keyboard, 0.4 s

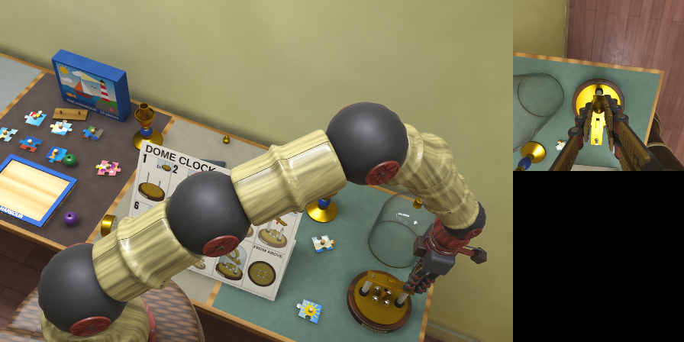R 465 1090 548, 0 100 1, -21 1 -98, 19. Base. Camera 1245, 7 79 61, 100 -9 0

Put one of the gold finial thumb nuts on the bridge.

> a1 f8 s1 x10
